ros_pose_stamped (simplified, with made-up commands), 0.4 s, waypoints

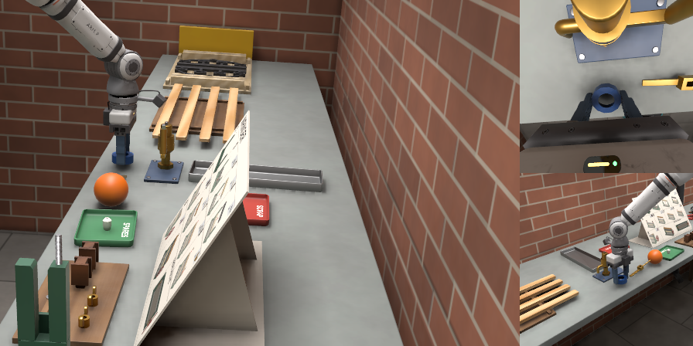R 387 465 28, 0 0 -100, 20 -98 0, 49. Camera 1023 -1226 636, -16 93 -33, 98 20 7
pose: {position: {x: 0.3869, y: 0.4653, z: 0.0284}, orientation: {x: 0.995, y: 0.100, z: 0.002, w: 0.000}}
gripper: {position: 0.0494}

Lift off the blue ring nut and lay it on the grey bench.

pose: {position: {x: 0.3868, y: 0.4652, z: 0.0136}, orientation: {x: 0.995, y: 0.101, z: 0.002, w: 0.000}}
gripper: {position: 0.0401}
